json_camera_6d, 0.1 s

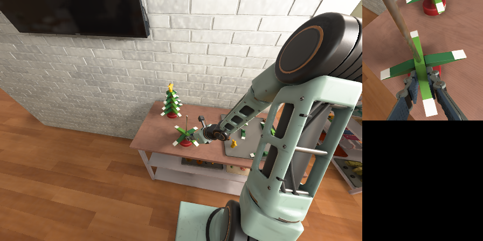R 56 101 749, -42 22 88, 74 -47 47, 20. Base. Camera 687, 0 -71 -71
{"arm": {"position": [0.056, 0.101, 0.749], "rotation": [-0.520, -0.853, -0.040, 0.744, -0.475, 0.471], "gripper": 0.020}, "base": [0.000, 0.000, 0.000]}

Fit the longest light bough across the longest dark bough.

{"arm": {"position": [0.056, 0.105, 0.753], "rotation": [-0.520, -0.853, -0.042, 0.743, -0.476, 0.471], "gripper": 0.000}, "base": [0.000, 0.000, 0.000]}
